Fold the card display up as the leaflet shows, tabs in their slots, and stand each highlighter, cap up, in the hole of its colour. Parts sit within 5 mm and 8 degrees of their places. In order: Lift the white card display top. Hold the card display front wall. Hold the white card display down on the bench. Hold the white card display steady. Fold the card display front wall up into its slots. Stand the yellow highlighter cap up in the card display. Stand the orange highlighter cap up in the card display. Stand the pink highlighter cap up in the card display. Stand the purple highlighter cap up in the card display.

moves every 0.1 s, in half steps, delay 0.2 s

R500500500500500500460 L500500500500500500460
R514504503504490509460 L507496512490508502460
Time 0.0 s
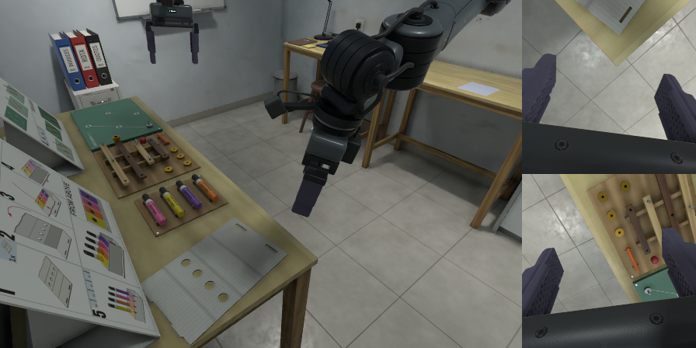C536 R444555450494599485407489464094e531509490 L519581349480598508528498596094e596509402

R540512507512472523460 L517488530475520509460
R566520511519456533500 L531486550464530512500
R575520511519448538460 L531480561459540516460
R579520507519442538465 L528476569460548518460
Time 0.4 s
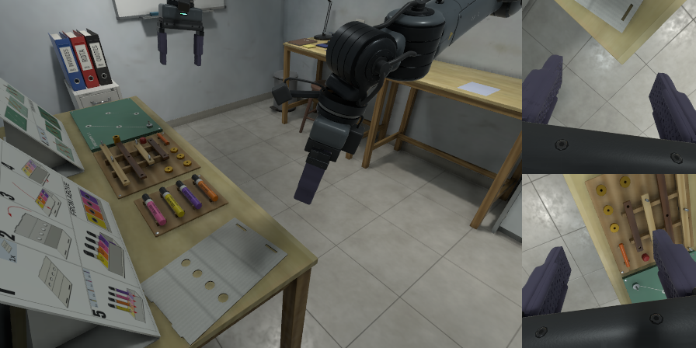C536 R452558451481598491419479445064e538510504 L522579354475597494540516590068e612510403

R586522502520436537500e470462655 L528476575460552518472
R592522501522430534500e434452634 L532474582460558519500e613460414
R599524502522426530500e435456592 L536472587464564518500e593456422
R606528504523424527500e449464559 L537472591469568520500e577456440
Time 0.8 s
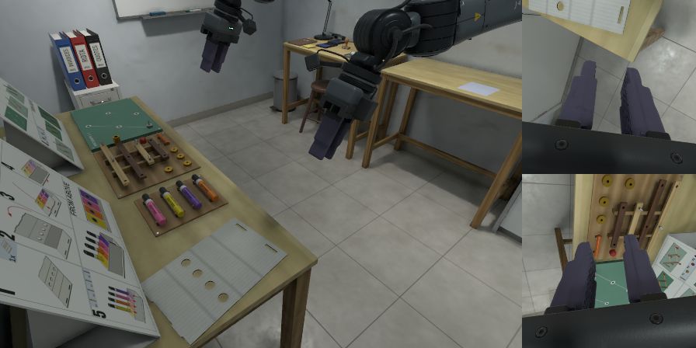C536 R468562452460591492456473415029e537506530 L528574369459589479564544564026e635507395

R609528505521422523500 L536470591473568523500e565454450
R606528504520422520500 L536470591479568522500
R606528504519426514500 L536472593486566523500
R603526501515432509500 L535472590493562523500
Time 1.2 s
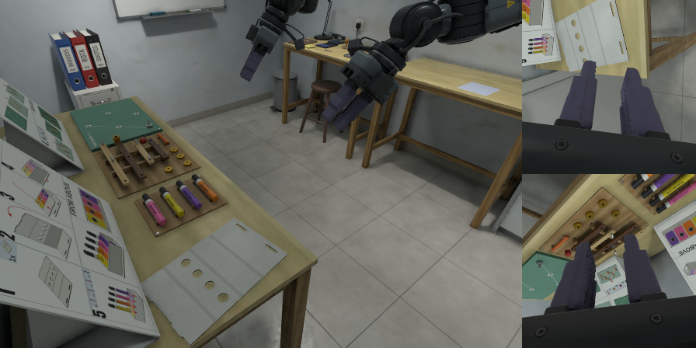C536 R494568454451584476524487404029e524496547 L537566392435575490575566508026e655495378

R597524501513436505500 L533474586497556523500
R586522502512442501500e483486516 L529476577503550523500
R578520503508450499500e481486512 L528478569506542519500
R555514502504466498500e488490507 L518484547506530513500
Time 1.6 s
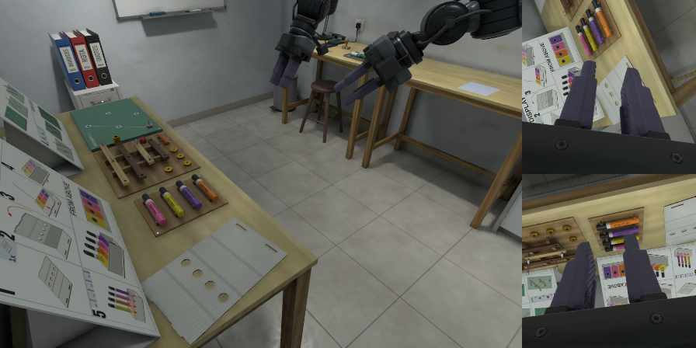C536 R516574454462585463568499427029e523493551 L545561411424563519558578476026e661487369

R527506501502486499500 L507494521
L499500503501504502500
hold
L499500498
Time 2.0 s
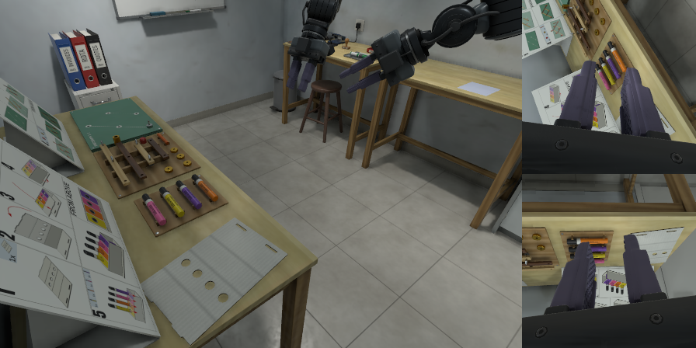C536 R524575454468586459578500438029e521492552 L547558418424557531550582470026e662485367

hold
hold
B504503500
B510507499
B517512497
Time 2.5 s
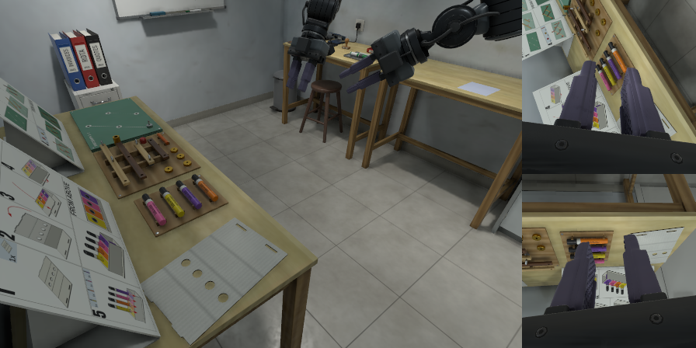C536 R524575455468586460578500438029e521492552 L547558418424557531550582470026e661485366

B524516496
B531521496
B537525496
B542529495
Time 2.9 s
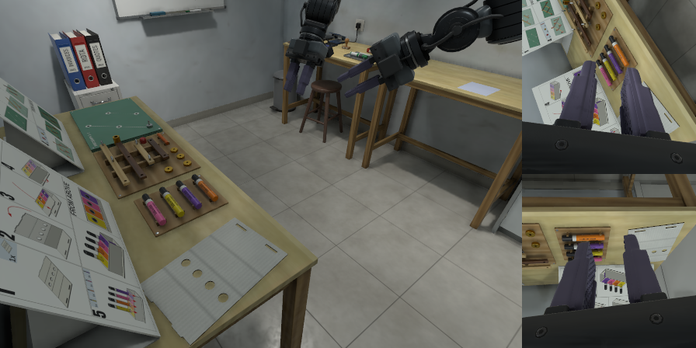C536 R520575445467586460578500437029e518492541 L543558408425557532549582470026e656485353

B546532494
B550534493
B553535493
B555537493
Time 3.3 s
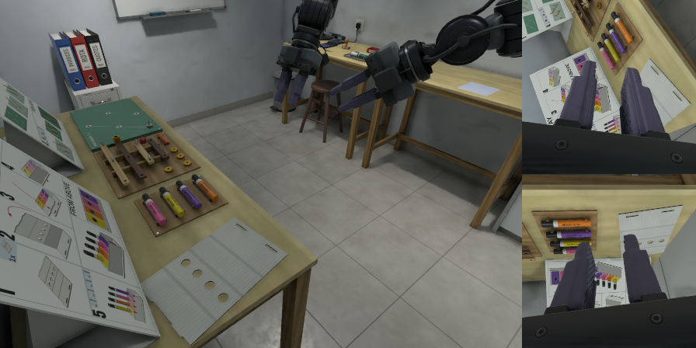C536 R512575424467586460577500436029e511492518 L535558386425557533549582469026e646485329

B556538493
B556538493
B556538493
B554537493
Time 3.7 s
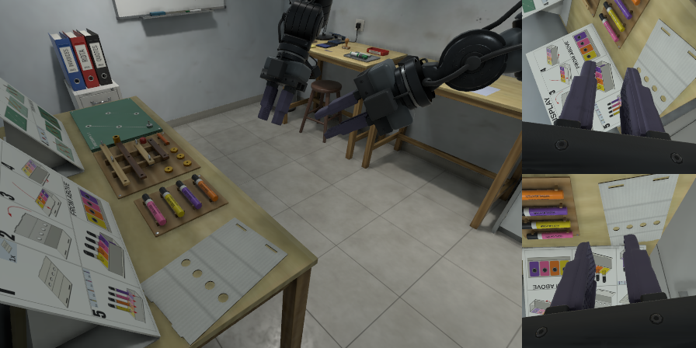C536 R501575397466586461575500434029e503492492 L523558359426557534548582468026e633485299

B552535493
B548532494
B544530495
B539527495
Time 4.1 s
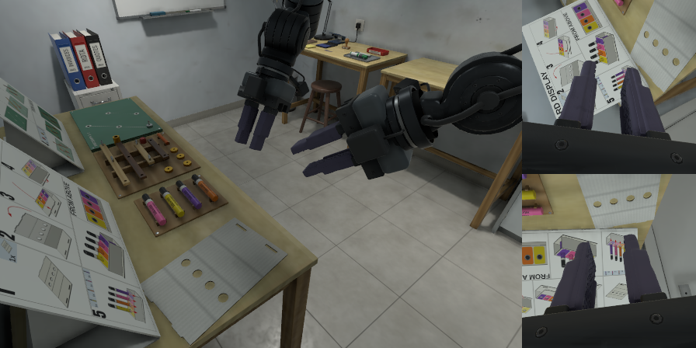C536 R492575374465586462574500433029e496492472 L513558336426557536548582467026e623485278

B533523495
B527518496
B521514498
B514510499
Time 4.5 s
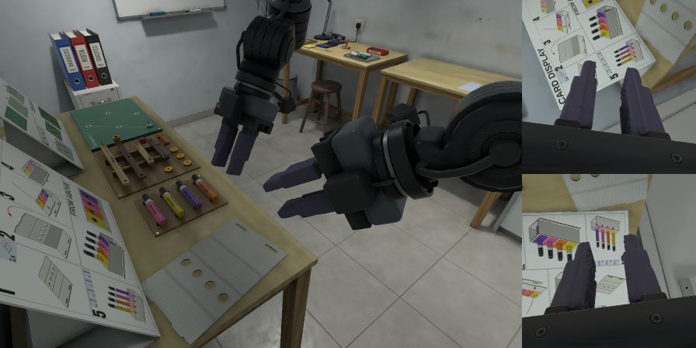C536 R482575354464586462573500431029e488492450 L503558315427557537547582466026e612485253

B507505499
hold
hold
hold
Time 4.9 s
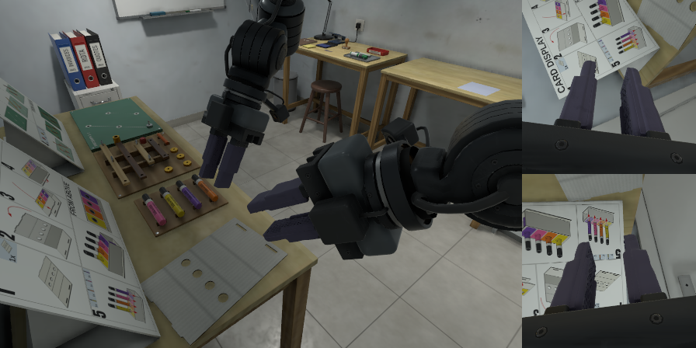C536 R480575348464586462572500431029e486492446 L500558309427557538547582466026e609485249

hold
hold
R500502500 L500502500
R500508500e500508500 L500508500e500508500
R500520500e500522500 L500520500e500522500
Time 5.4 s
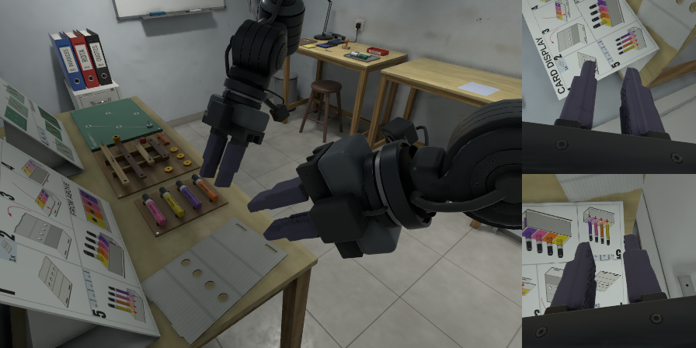C536 R480575349464586463572500431029e486492446 L500558310427557538547582466026e610485249

R500534500e500536500 L500534500e500536500
R500546500e500542500 L500546500e498544501
R500552500e501544497 L500552500e497546503
R500548500e501542497 L500548500e499544503
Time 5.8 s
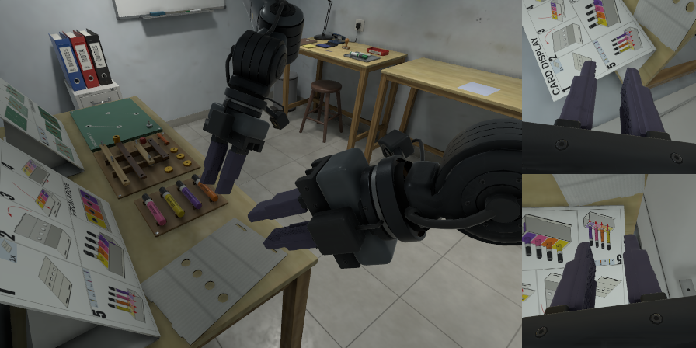C536 R480581349464586463572500431029e486499446 L500565310427557538547582466026e609492249

R500542500e500540500 L500542500e500540500
R500538500e500540500 L500538500e500540500
R500538500e500540500 L500538500e500540500
R500540500e500540500 L500540500e500540500
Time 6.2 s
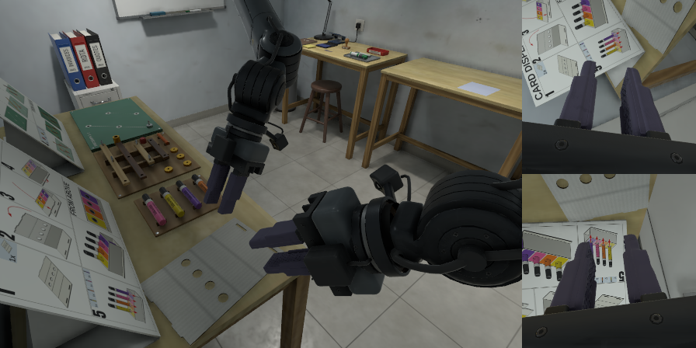C536 R480592349464586463572500431029e486508446 L500575310427557538547582466026e609502249

R500540500e500540500 L500540500e500540500
R500540500e500540500 L500540500e500540500
R500538500e500540500 L500538500e500540500
R500532500e499538503 L500534500e501538497
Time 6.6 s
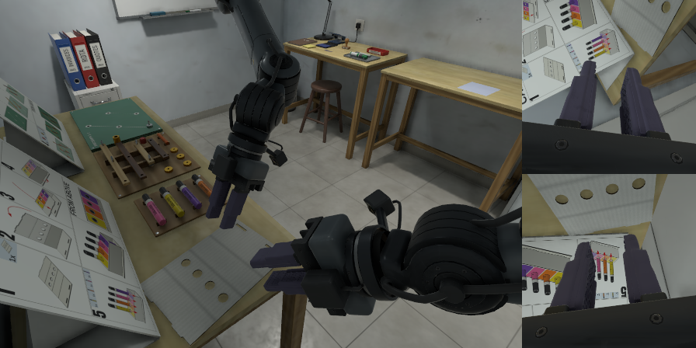C536 R480601349464586463572500431029e486517446 L500584310427557538547582466026e609511249

R500522500e499532503 L500522500e502530495
R500510500e499516503
L500502500
L500502500
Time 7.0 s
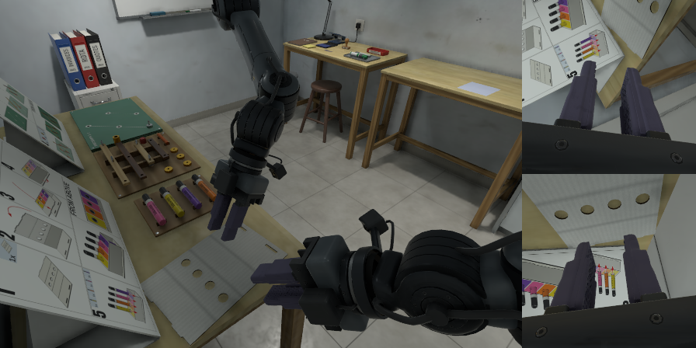C536 R480607349464586463572500431029e486523446 L500590310427557538547582466026e609517249

hold
hold
R491514495498500501500
R482532488495500504500
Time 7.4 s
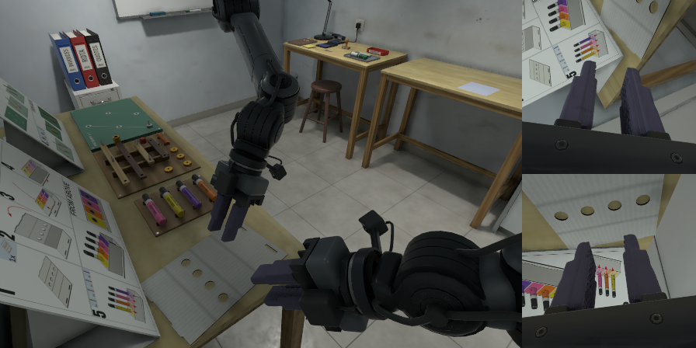C536 R480607349464586463572500431029e486523446 L500590310427557538547582466026e609517249

R469550479492500508500
R464560472491498508500
R469548479493498505500
R482530488497500503500
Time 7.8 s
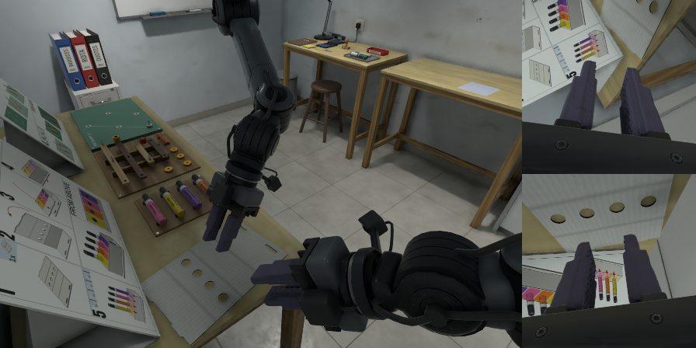C536 R476614346462583460572500431029e486526443 L500590310427557538547582466026e609517249

R491516495
R496510495498500501500
R495504498
R498502501
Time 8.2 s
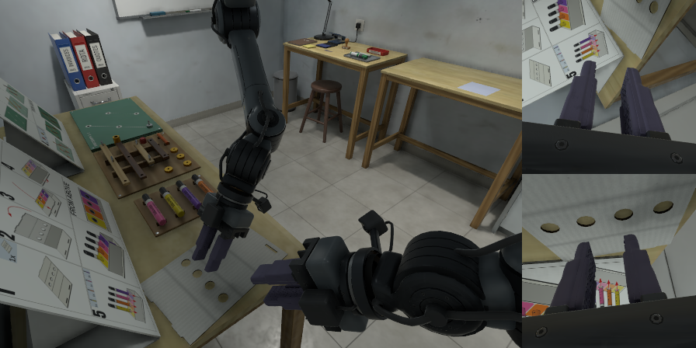C536 R471622342459580457573500431029e487529438 L500590310427557538547582466026e609517249

R500502500
R500502500
hold
hold
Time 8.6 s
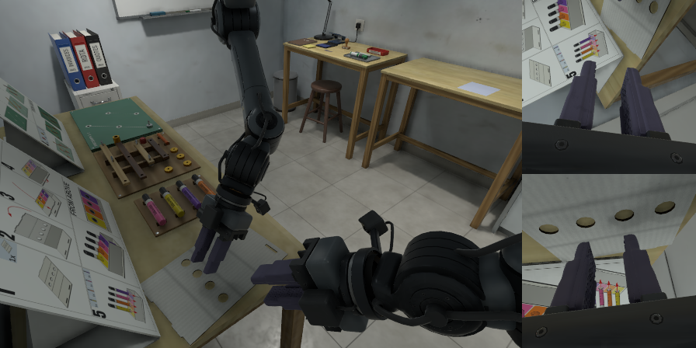C536 R471622342459580456573500431029e486529438 L500590310427557538547582466026e609517249

R494512496
R489524490
R487530486498498501500
R491530489
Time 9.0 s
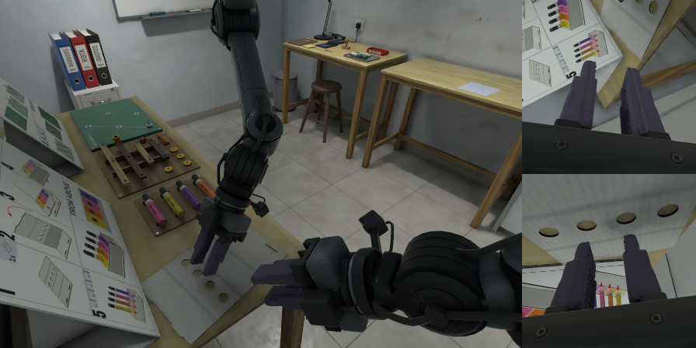C536 R469625341459580456573500431029e487530437 L500590310427557538547582466026e609517249

R496524495
R499514498
R501508502
hold
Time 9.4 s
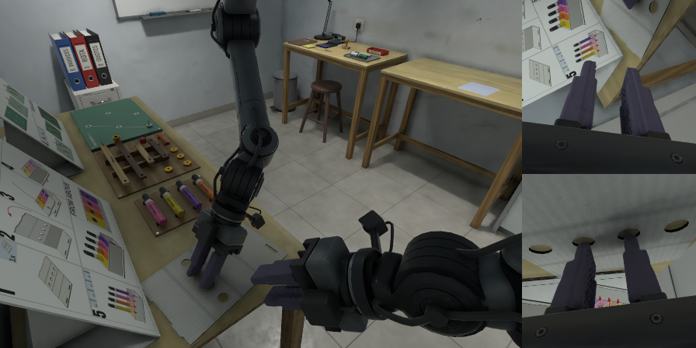C536 R468630340459580455573500432029e487532433 L500590310427557538547582466026e609517249

hold
R501502502502500499471
hold
R501502502500500500500
hold
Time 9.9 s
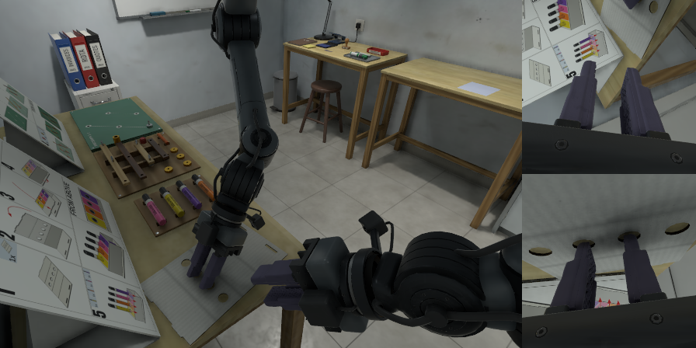C536 R468630340459580456573500432025e487532433 L500590310427557538547582466026e609517249

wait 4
R503504501
R505502502
R510502507
R515502509e499498503
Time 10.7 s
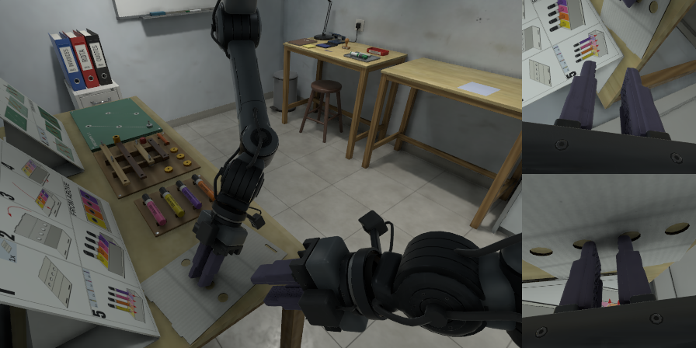C536 R468630340459580456573500432019e487532434 L500590310427557538547582466026e609517249

R516500511
R513500510
R510500507
R506500504
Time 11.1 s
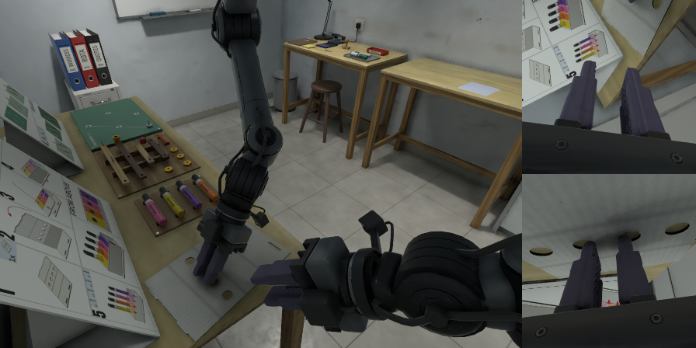C536 R471630342459580456573500432019e488531435 L500590310427557538547582466026e609517249

R503500503
hold
hold
hold
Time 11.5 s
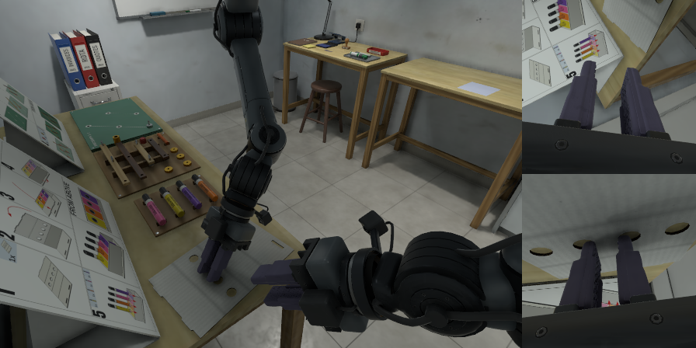C536 R472630343459580456573500432019e488531435 L500590310427557538547582466026e609517249

R500494500497500503500 L496506502501502506500
R499486503494500507500 L493512503502504514500
R501478506490504511500 L487522506504506524500
R501468506485504515500 L480532509505508533500
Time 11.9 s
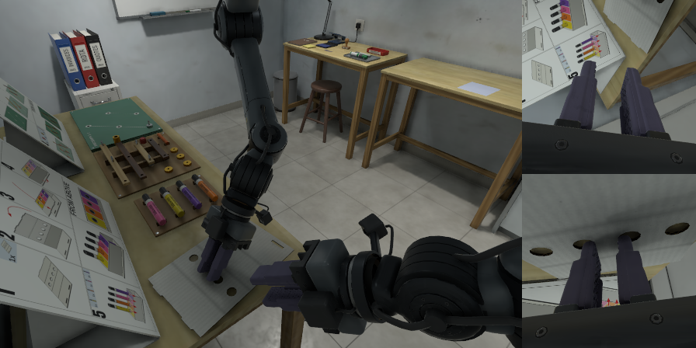C536 R472629343458578454573500432019e488531435 L499591310426555539543583466026e609517249

R501460508480504520500 L478538510506512539500
R500456511478506520500 L476538510508512542500
R502458510478506520500 L478540510508512544500
R504464509482506519500 L479540511507512545500
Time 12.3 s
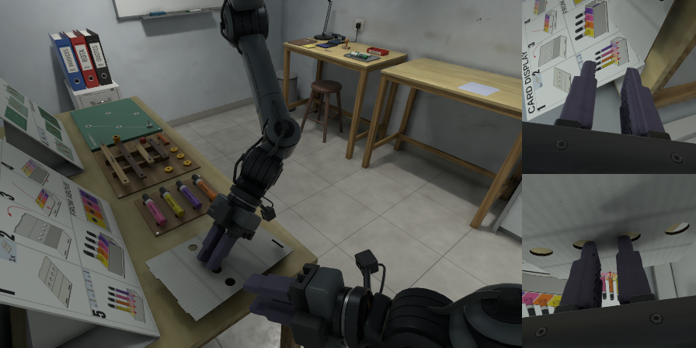C536 R472620345446564446571500429019e493530439 L494600312417528547513594468026e602525255

R503474507489504514500 L477536512507512541500
R502486505493502510500 L475534513507510536500
R499494503 L471530515505506526500
R500496500496500502500 L473522518503504516500
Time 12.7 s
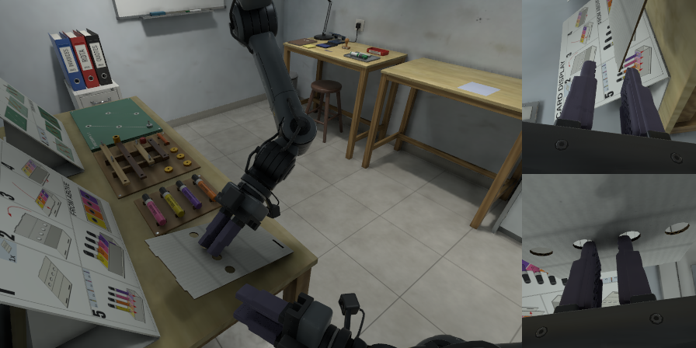C536 R473614347438552442569501427019e497529439 L489608315417498555480594473026e585536264

R500498500498500501500 L480514515
L487508510
R502500499 L493504503
L495502502
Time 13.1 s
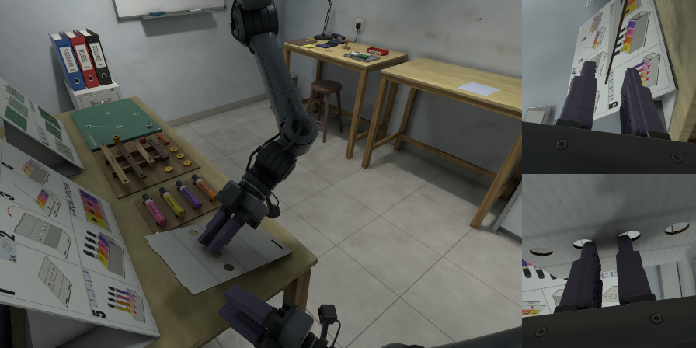C536 R473614347437551441569500427019e497529439 L485611318418491557473593475026e575539270

hold
hold
hold
L493500505498500501500
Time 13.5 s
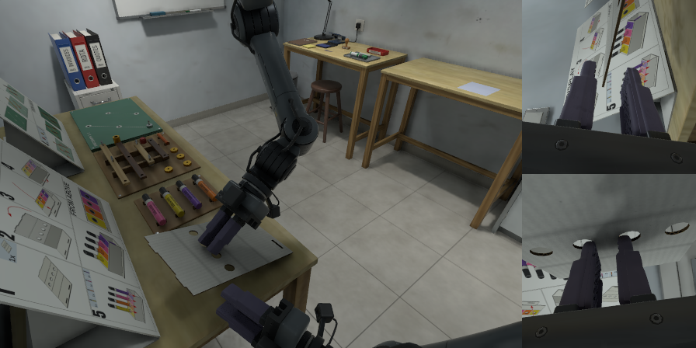C536 R473614347437551441569500427019e497529439 L484612319418492557473593475026e574539270

L485498511
L477496517
L472498521499500503500
L471498524
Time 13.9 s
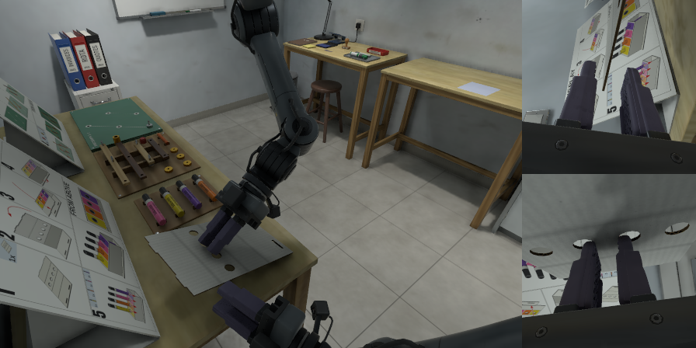C536 R473614347437551441569500427019e497529439 L481611321418492557473593474026e572540271

L470496522500500500500
L478496514
L486498508
L493500505
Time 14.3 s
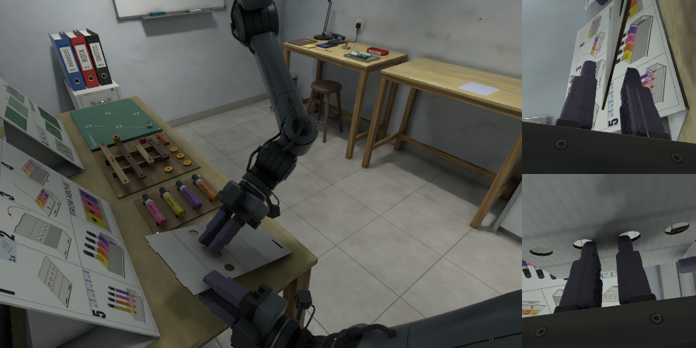C536 R473614347437551441569500427019e497529439 L475610325418491557472592474026e567541274

hold
hold
L500500500500500500474
hold
L500500500
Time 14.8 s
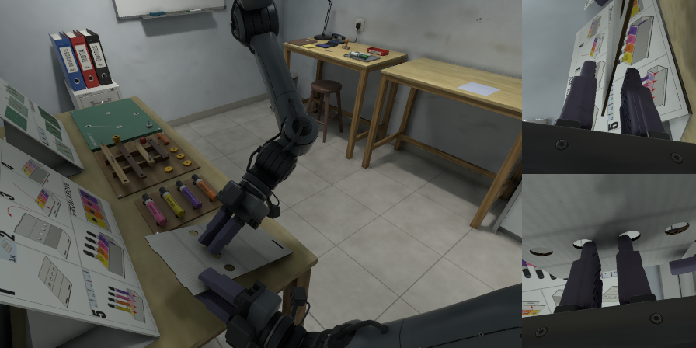C536 R473614347437551441569500427019e497529439 L474610326418491557472592474026e567541275

hold
hold
hold
hold
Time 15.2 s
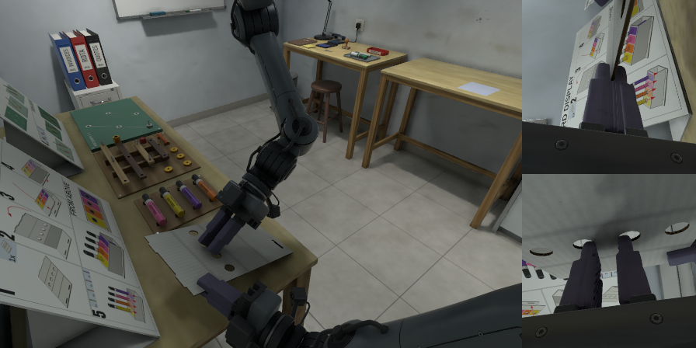C536 R473614347437551441569500427019e497529439 L474610326418491557472592474002e567541275

hold
R500500500500500500510
hold
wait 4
R501496502
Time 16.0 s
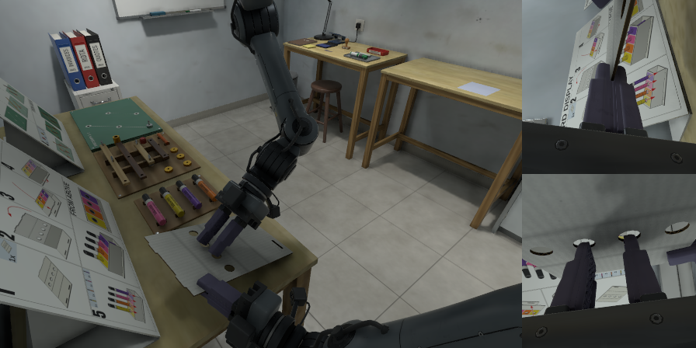C536 R473614347437551441569500427029e497530439 L474611326418491557472592474002e567541275

R504490505
R508482509494502492471e486488517
R512478517484502479500
R510482528471504458500
R512490538457508436500
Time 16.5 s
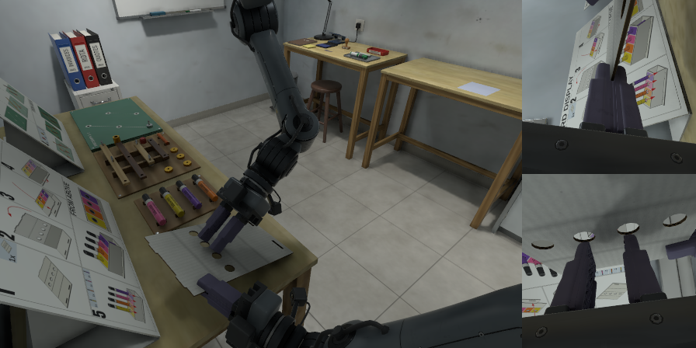C536 R474611348439552440568494427029e494526444 L474611326418491557472592474002e567541275

R513496545453512418500
R513502549459514407500
R512508553468516401500
R511512554477518399500
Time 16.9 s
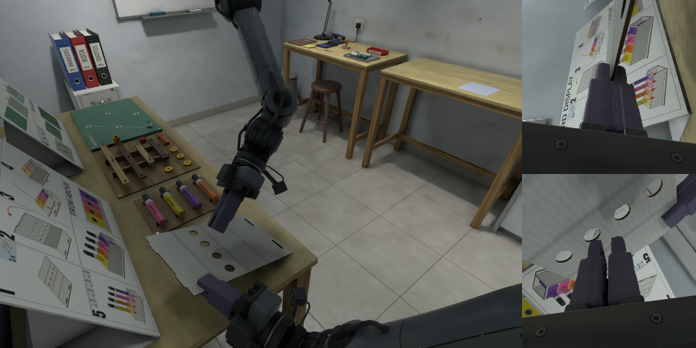C536 R477609355459556428550448431001e486516454 L474611326418491557472592474002e567541275

R511518554489520396500e443452514
R509522551502520394500
R508528544512522399500
R508534538522522405500
